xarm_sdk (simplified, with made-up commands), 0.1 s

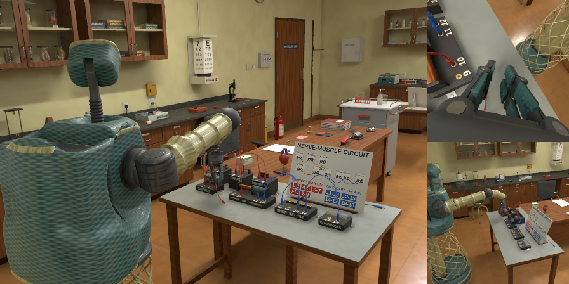R 819 -89 126, -53 -36 -76, -56 83 0, 22. Base. Camera -937 -928 817, 87 43 -24, 43 -90 -4
arm.set_servo_cartesian([819.2, -89.2, 126.2, 179.8, -40.1, -145.8])
arm.set_gripper_position(166)
base.move(0.0, 0.0, 0.0)

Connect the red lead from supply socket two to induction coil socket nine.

arm.set_servo_cartesian([812.1, -106.3, 103.9, 180.5, -47.6, -141.2])
arm.set_gripper_position(271)
